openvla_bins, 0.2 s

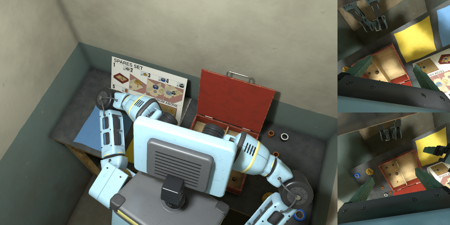R 151 177 1218, 8 46 88, -83 -47 32, 110. L 5 141 1374, 8 47 88, -46 -77 45, 110. Base. Camera 1591, -8 -46 -88

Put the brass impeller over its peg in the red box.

128 128 128 128 128 128 255 128 128 128 128 128 128 255 132 154 136
